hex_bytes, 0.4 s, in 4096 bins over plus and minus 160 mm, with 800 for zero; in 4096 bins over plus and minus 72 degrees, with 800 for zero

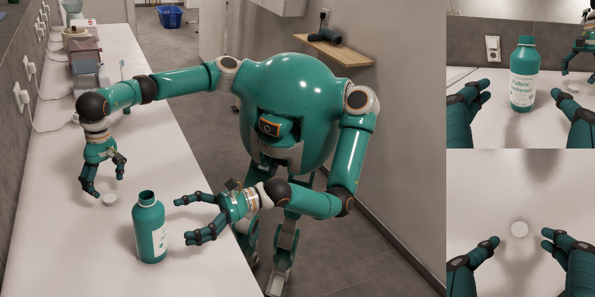R -294 614 727, -1 100 0, -58 0 -81, 68, tips 0 -43 145, 12 42 146, -12 42 146. L -64 584 572, -94 12 -31, -31 0 95, 100, tips 0 59 146, 12 -58 147, -12 -58 147. Camera 686, 2 56 83, 100 -4 0

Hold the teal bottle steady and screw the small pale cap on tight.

7C47DC9678008008008F08008558018007A38008007A38007498619C38008008004DD8007B67FC80085A7FE80085A7FE
